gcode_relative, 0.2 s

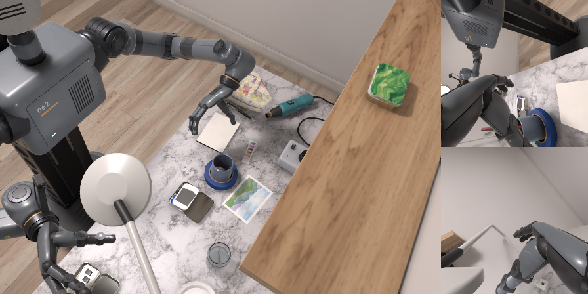R 525 -289 379, 93 36 -9, 38 -88 29, 96, tips 17 -13 122, 29 106 124, 6 107 125, -18 107 121. L 450 257 141, 45 -41 -80, 64 77 -3, 96, tips 17 22 117, 30 -115 118, 6 -116 119, -19 -116 116. Camera 752 -339 1062, -22 50 -84, 84 53 9

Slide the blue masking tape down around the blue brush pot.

M2
